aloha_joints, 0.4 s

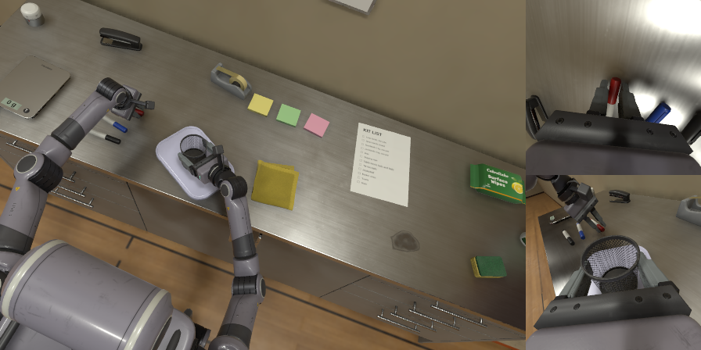R joints 47 4 -31 80 -124 54 -26, 602 47 76, 49 80 -35, 85 -53 -1, 79. L joints 82 22 -67 37 -114 73 -79, 696 294 20, 39 -3 -92, -92 3 -39, 22. Torso joints 350. Camera 87 -186 1089, 46 0 -89, 32 -93 16
[1.430, 0.383, -1.164, 0.647, -1.985, 1.275, -1.385, 0.24, 0.819, 0.062, -0.547, 1.392, -2.161, 0.941, -0.449, 0.84, 0.350]

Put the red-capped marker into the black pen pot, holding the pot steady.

[1.422, 0.388, -1.165, 0.657, -1.988, 1.262, -1.380, 0.12, 0.820, 0.061, -0.547, 1.387, -2.161, 0.940, -0.452, 0.79, 0.350]
